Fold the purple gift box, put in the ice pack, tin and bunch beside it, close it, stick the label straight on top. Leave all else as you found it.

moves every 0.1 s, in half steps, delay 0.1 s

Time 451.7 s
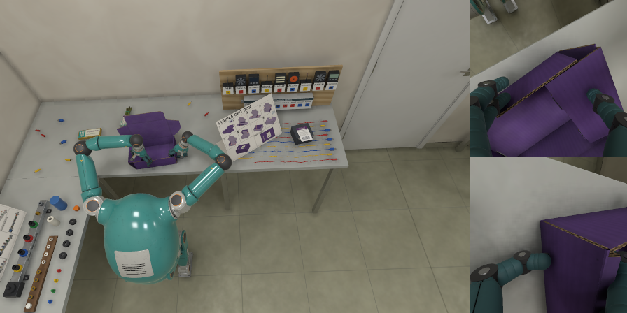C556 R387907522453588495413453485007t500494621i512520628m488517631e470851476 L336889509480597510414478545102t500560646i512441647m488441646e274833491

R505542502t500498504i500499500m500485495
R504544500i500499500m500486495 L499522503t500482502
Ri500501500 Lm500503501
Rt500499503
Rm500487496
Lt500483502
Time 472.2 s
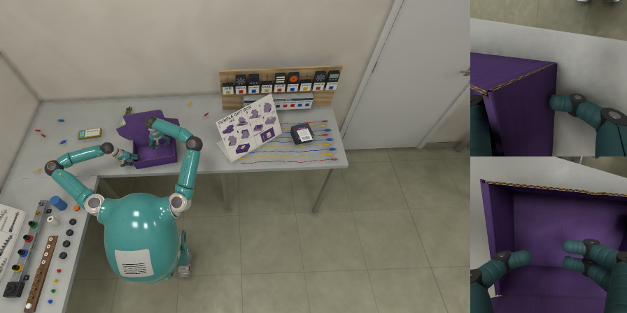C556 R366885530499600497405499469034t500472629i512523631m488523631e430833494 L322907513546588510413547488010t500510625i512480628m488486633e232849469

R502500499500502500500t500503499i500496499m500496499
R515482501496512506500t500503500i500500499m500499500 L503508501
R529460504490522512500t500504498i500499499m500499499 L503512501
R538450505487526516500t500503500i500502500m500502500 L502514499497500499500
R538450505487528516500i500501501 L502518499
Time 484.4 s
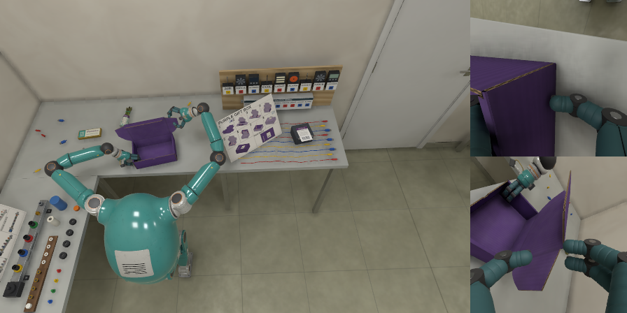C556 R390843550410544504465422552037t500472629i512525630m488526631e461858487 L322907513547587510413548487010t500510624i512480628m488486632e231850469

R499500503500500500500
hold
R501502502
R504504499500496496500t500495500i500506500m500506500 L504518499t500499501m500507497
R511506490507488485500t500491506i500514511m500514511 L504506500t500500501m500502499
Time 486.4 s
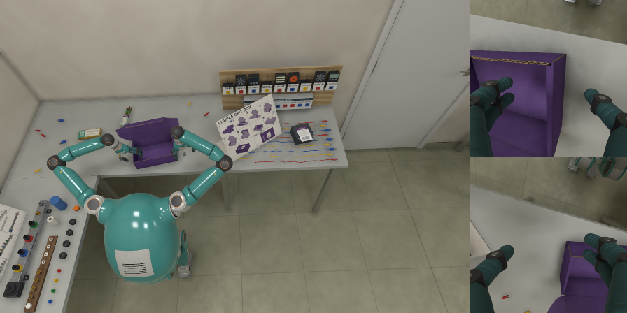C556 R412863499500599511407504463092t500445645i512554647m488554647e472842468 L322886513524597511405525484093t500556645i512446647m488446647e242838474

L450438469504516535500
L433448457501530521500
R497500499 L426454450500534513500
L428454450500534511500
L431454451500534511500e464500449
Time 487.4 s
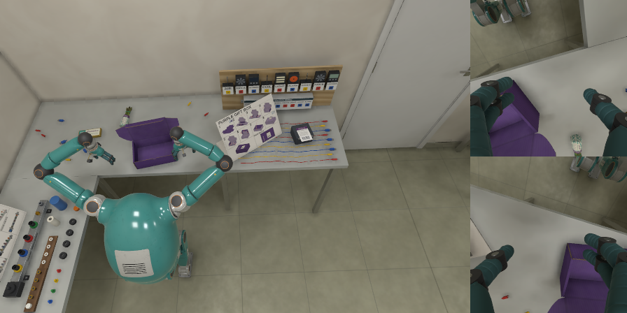C556 R412863499500599510407504463092t500445645i512554647m488554647e472841468 L291862491500599510405497532093t500556646i512446647m488446647e230835456

hold
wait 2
L500500500
R499498498 L499500498
R499498496
L499500498
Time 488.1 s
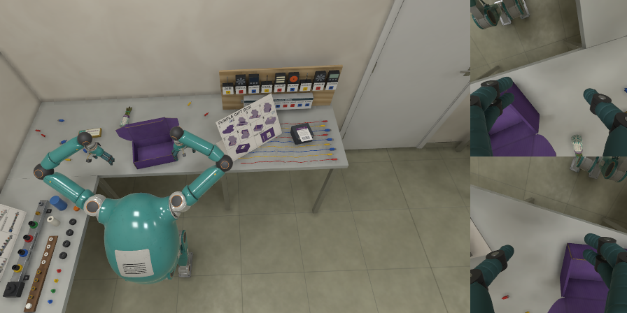C556 R412863499500599510407504463092t500445645i512554647m488554647e472841468 L291862491500600510405497532093t500556646i512446647m488446647e230835456

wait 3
Lt500503501i500497501m500496501
Lt500510501i500490501m500490501
Lt500515500i500485500m500488501
Lt500515500i500488500m500488500
Li500490499m500489499
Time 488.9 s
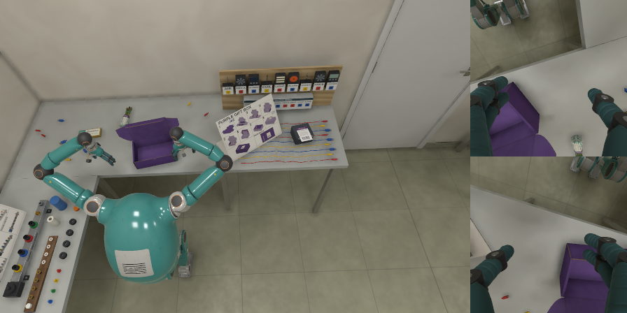C556 R412863499500599510407504463092t500445645i512554647m488554647e472841468 L291862491500600510405497532116t500568646i512434647m488435648e230835456

Lt500505499m500493499
hold
hold
hold
Rt500496501i500503501m500504501
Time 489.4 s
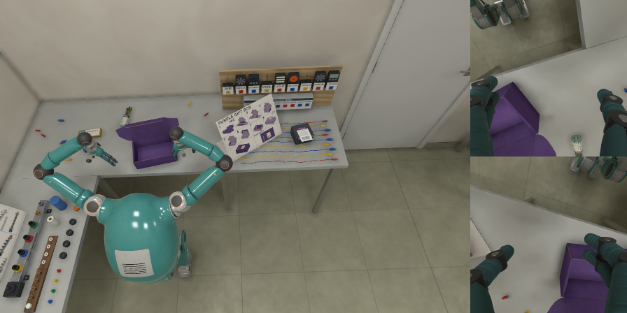C556 R412863499500599510407504463092t500445645i512554647m488554647e472841468 L291862491500600510405497532126t500575645i512426646m488426646e230835456

Rt500490501i500510501m500510501
Rt500487501i500515500m500512501
Rt500485499i500512500m500512500
Rt500489499i500510499m500511499
hold
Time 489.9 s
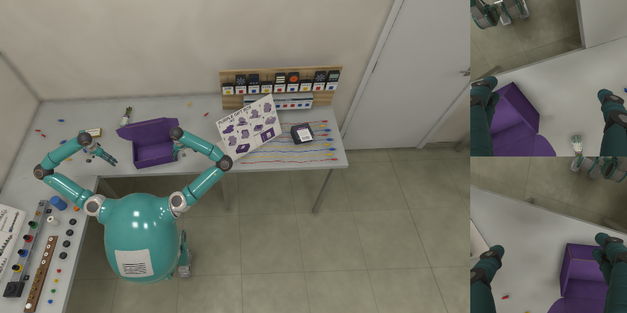C556 R412863499500599510407504463126t500427646i512571647m488571647e472841468 L291862491500600510405497532126t500575645i512426646m488426646e230835456

hold
hold
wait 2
B500498500
B500497500
B500496500
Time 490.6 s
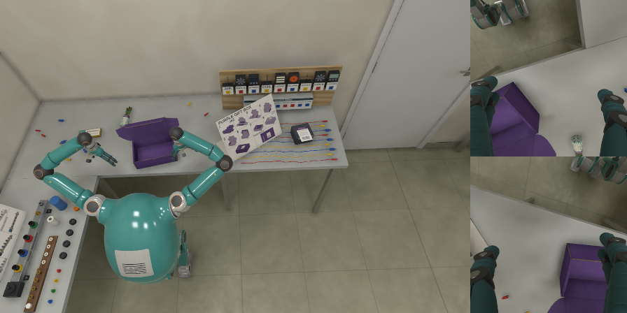C556 R412863499500599510407504463126t500425645i512574646m488574646e473841468 L291863491500600510405497532126t500575645i512426646m488426646e231835456

B500495500
B500494500
B500493500
B500492500
B500490500
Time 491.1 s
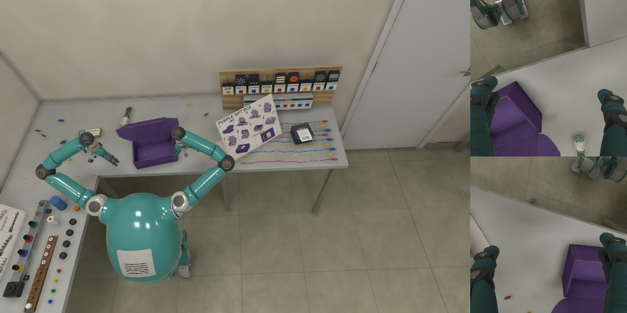C556 R415863499500599510407504463126t500425645i512574646m488574646e476841469 L294862491500600510405497532126t500575645i512426646m488426646e234835456

B500489500
L502498499 B500489500
B500488500
B500486500
B500485500
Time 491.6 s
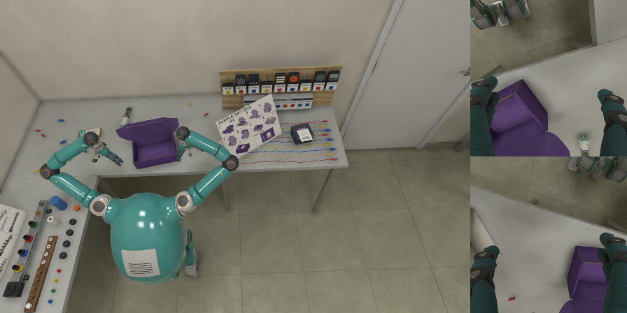C556 R421863499500599510407504463126t500425645i512574646m488574646e483841469 L300862491500600510405497532126t500575645i512426646m488426646e241835456

B500484500
B500483500
B500483500
B500482500
B500480500
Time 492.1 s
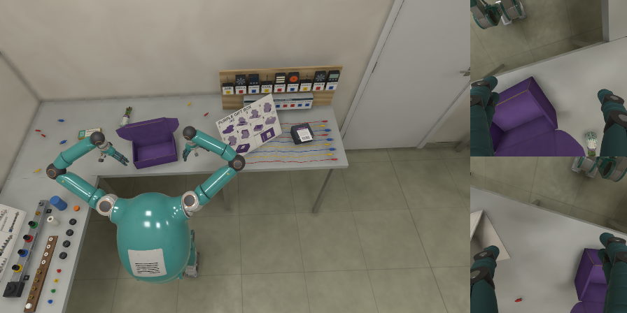C556 R431863499500599510407504463126t500425645i512574646m488574646e492841469 L310862492500600510405497532126t500575645i512426646m488426646e250835456

B500479500
B500478500
B500478500
B500477500
B500476500
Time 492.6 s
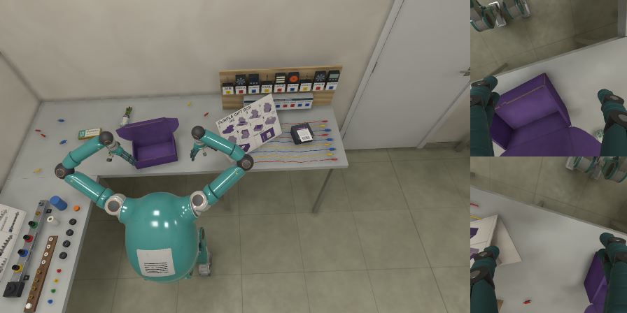C556 R442863500500599510407504463126t500425645i512574646m488574646e504841469 L321862492500600510405497532126t500575645i512426646m488426646e262835457

B500475500
B500474500
B500473500
B500472500
B501471500
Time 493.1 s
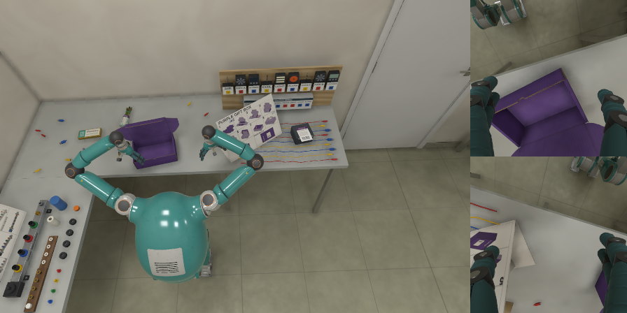C556 R457863500500599510407504463126t500425645i512574646m488574646e519841470 L336862492500600510405497532126t500575645i512426646m488426646e277835457

B501470500
B500470500
B500469500
B500469500
B500468500
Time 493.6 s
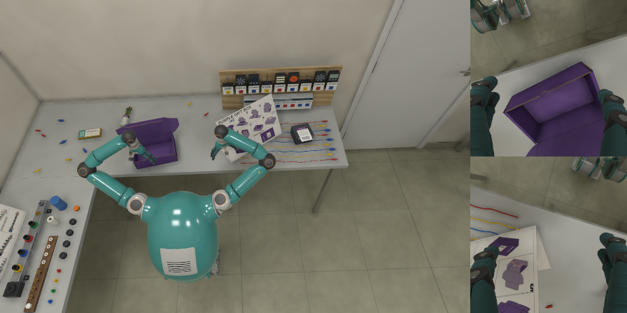C556 R473863500500599510407504463126t500425645i512574646m488574646e535841470 L352862493500600510405497532126t500575645i512426646m488426646e294835458

B500467500
B500466500
B500466500
B500465500
B500464500
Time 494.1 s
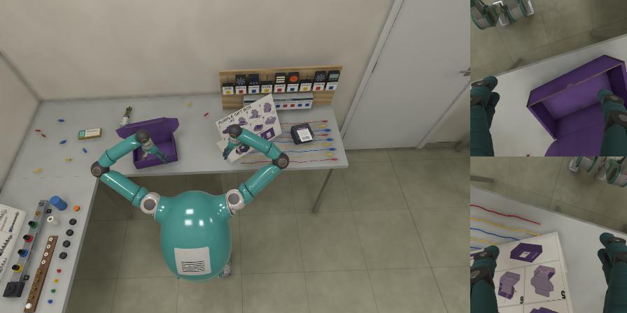C556 R492863501500599510407504463126t500425645i512574646m488574646e554841471 L371862494500600510405497532126t500575645i512426646m488426646e312835458

B500464500
B500464500
B500463500
B500462500
B500462500
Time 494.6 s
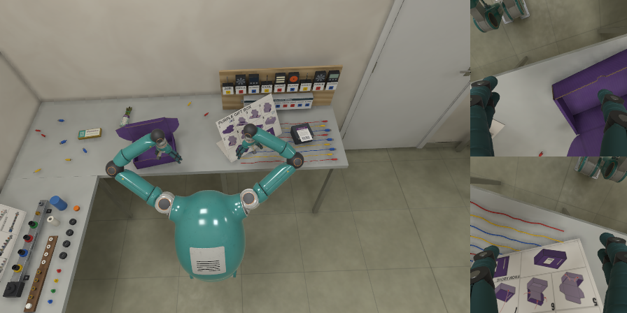C556 R512863502500599510407504463126t500425645i512574646m488574646e574841471 L391862494500600510405497532126t500575645i512426646m488426646e332835459

B500462500
B500461500
B500461500
B500461499
B500460499
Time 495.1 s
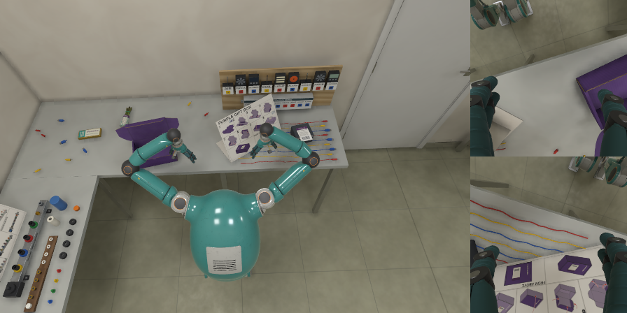C556 R533863502500599510407504463126t500425645i512574646m488574646e596841472 L412862495500600510405497532126t500575645i512426646m488426646e354835459

B500460500
B500460501
B500459500
B500459500
B501459500
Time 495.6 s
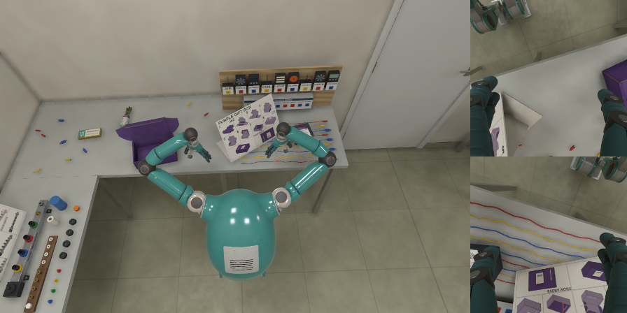C556 R555863503500599510407504464126t500425645i512574646m488574646e618841473 L434862495500600510405497532126t500575645i512426646m488426646e376835460

B501459500
B500459500
B500459500
B500459500
B500459500
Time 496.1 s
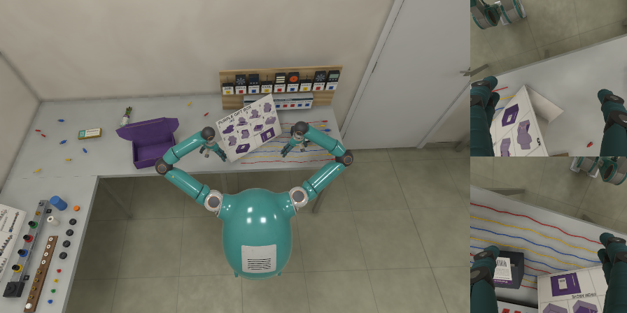C556 R578863504500599510407504464126t500425645i512574646m488574646e641841473 L457862496500600510405497532126t500575645i512426646m488426646e399835461

B500459500
B500458500
B500458500
B500459500
B500459500
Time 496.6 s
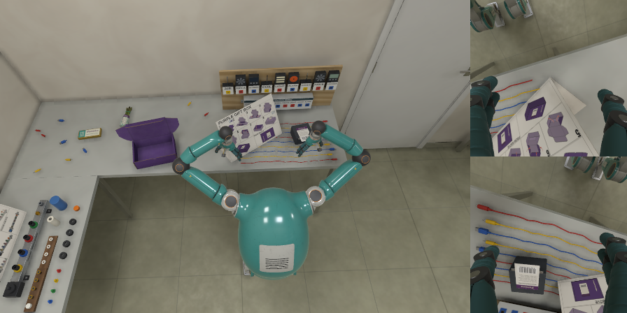C556 R601863504500599510407504464126t500425645i512574646m488574646e663841474 L480862497500600510405497532126t500575645i512426646m488426646e422835461

B500459500
B500460500
B500460500
B500460500
B500460500
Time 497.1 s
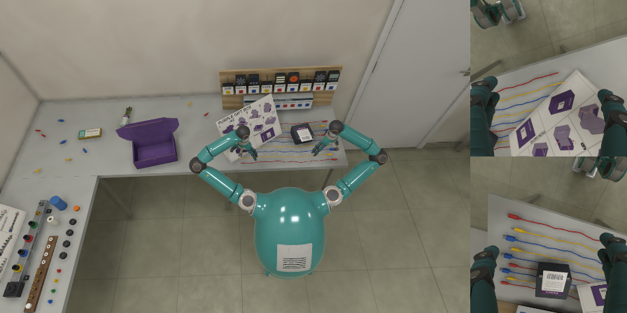C556 R623863505500599510407504464126t500425645i512574646m488574646e686841475 L502862497500600510405497532126t500575645i512426646m488426646e444835462

B500460499
B500461499
B500461500
B500462501
B500462500
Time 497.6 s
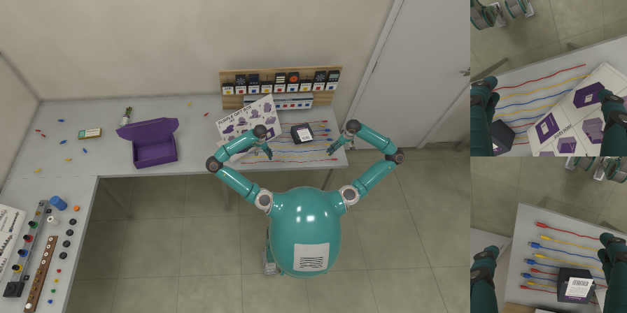C556 R645863505500599510407504464126t500425645i512574646m488574646e707841475 L524862498500600510405497532126t500575645i512426646m488426646e465835463

B500462500
B501463500
B501464500
B500464500
B500464500
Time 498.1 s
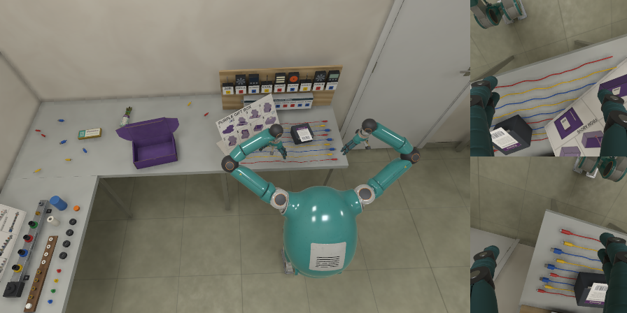C556 R665863506500599510407504464126t500425645i512574646m488574646e728841476 L544862499500600510405497532126t500575645i512426646m488426646e486835463

B500465500
B500466500
B500466500
B500467500
B500467500
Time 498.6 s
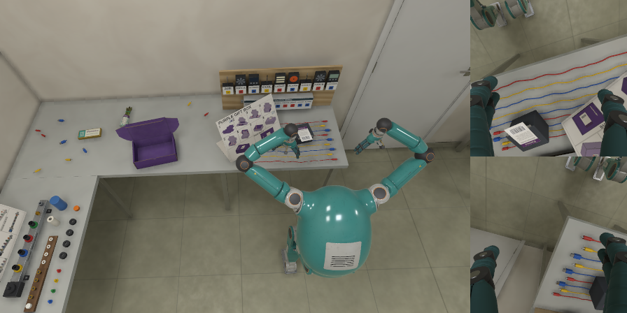C556 R684863507500599510407504464126t500425645i512574646m488574646e746841476 L563862499500600510405497532126t500575645i512426646m488426646e505835464

B500468500
B500469500
B500470500
B500471500
B500471500
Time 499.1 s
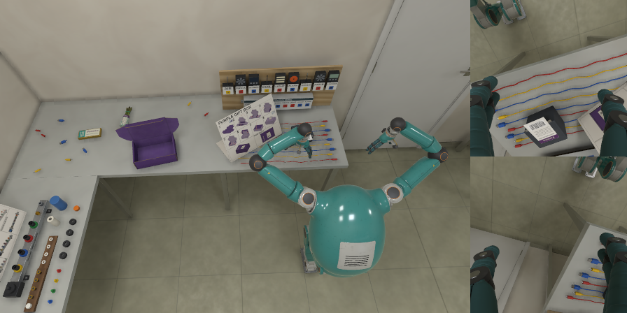C556 R702863507500599510407504464126t500425645i512574646m488574646e763841477 L581862500500600510405497532126t500575645i512426646m488426646e522835464

B500472500
B500473500
B500474500
B500475500
B500475500
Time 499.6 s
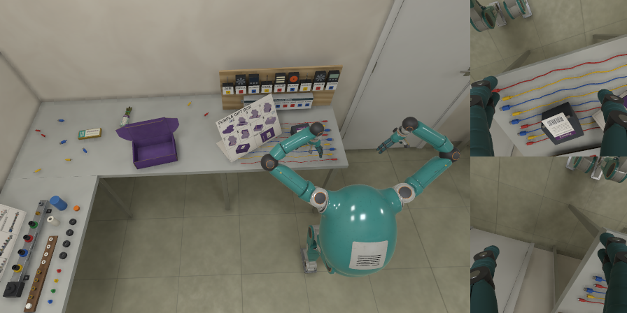C556 R717863507500599510407504464126t500425645i512574646m488574646e778841477 L596862500500600510405497532126t500575645i512426646m488426646e536835465

B500476500
B500477500
B500478500
B500480500
B500481500
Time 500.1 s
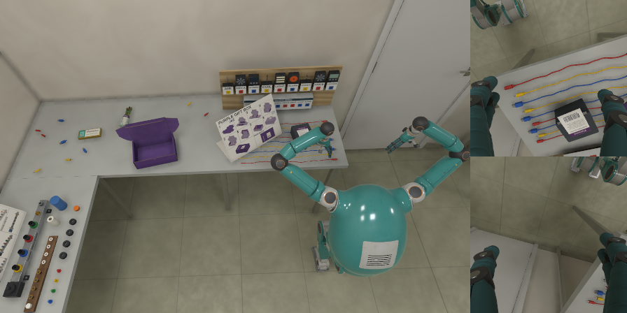C556 R729863508500599510407504464126t500425645i512574646m488574646e791841477 L608862500500600510405497532126t500575645i512426646m488426646e549835465

B500481499
B500482500
B500483500
B500484500
B500485500
